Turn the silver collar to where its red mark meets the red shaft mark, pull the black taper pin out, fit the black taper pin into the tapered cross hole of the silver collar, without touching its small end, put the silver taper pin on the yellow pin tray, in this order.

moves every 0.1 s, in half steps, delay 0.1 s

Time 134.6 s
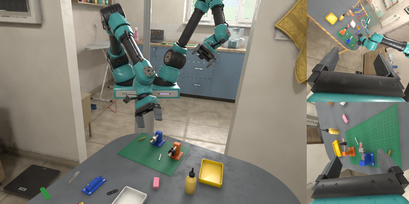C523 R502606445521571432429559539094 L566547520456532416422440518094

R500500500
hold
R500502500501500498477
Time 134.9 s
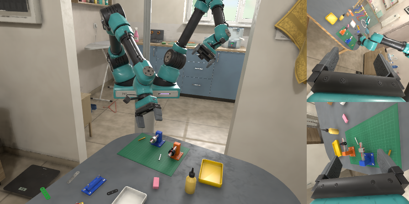C523 R502606445521571432429559539094 L566547520456532416422440518094

R503512495
R505524489500500500465
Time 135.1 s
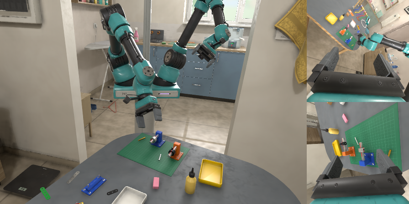C523 R502606445522571433430559539086 L566547520456532416422440518094

R509536482
R509544477500500500470
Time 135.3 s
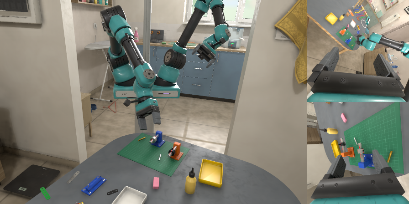C523 R503609444522571433430559539068 L566547520456532416422440518094

R509546476
R509542476500500500481
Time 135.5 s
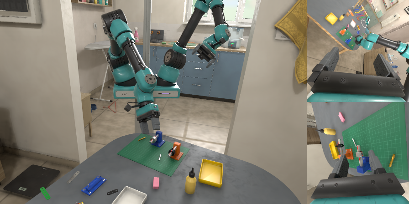C523 R504615441522571433429559539050 L566547520456532416422440518094

R509534477
R508526479
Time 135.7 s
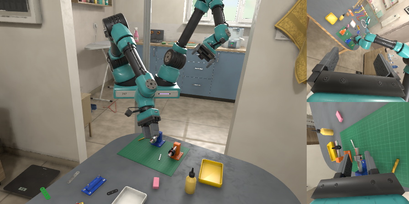C523 R505619439522571433429559539036 L566547520456532416422440518094

R505514485
R502506492
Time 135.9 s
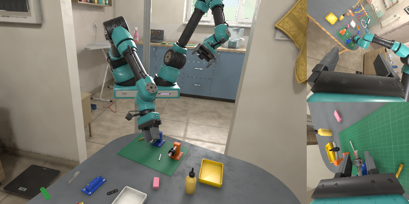C523 R506621437522571433429559539036 L566547520456532416422440518094

hold
hold
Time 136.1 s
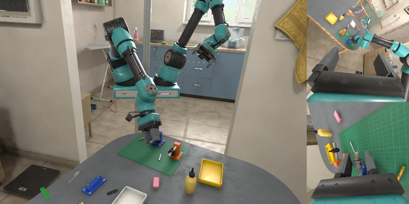C523 R506622436522571433430559539036 L566547520456532416422440518094

hold
R500500500500500500464
hold
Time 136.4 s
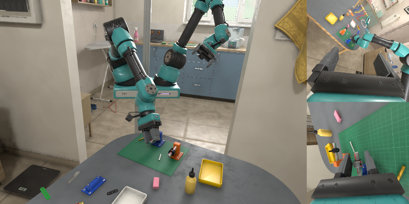C523 R506622436522571433429559539036 L566547520456532416422440518094

hold
hold
